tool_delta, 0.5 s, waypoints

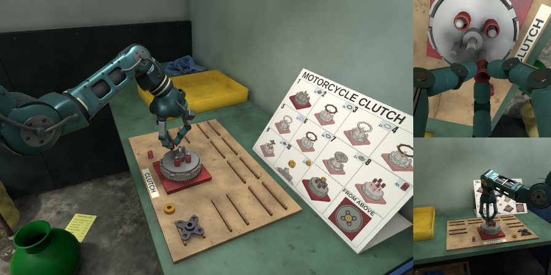R -96 418 608, 0 100 -1, -98 0 -22, 13, tips 0 -15 152, 13 8 152, -12 7 152. Base. Camera 546, 1 56 83, 100 -1 0

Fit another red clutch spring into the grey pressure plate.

R501499514500500500487t500505498i493495496m506496497 B500500500
